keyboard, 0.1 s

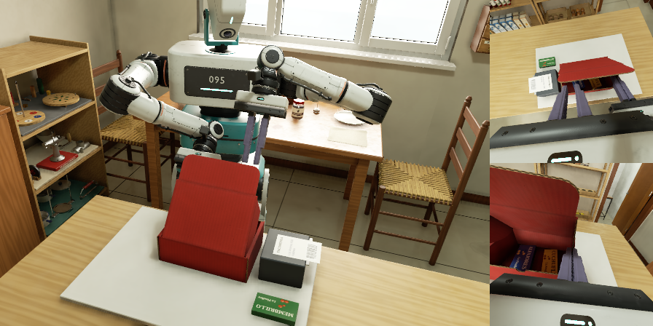R -142 608 860, -25 42 -87, -96 -1 28, 2. L 41 465 859, -14 87 -48, -96 0 29, 18. Base. Camera 733, 3 49 87, 100 -5 0

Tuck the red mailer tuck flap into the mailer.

R> x2 L> a18 r5 s9 i2 l1
